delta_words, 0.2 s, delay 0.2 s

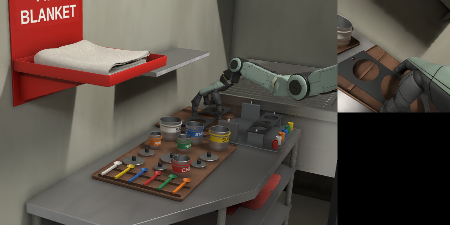R 201 668 2142, 0 100 0, -88 0 47, 100, tips 20 -2 149, 30 118 151, 8 116 150, -13 49 74. Base. Camera 716, 1 30 95, 100 -5 0

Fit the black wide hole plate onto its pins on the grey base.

R right 1 up 13 close 15t499513501i500497501m500490500r500501496 B500500500
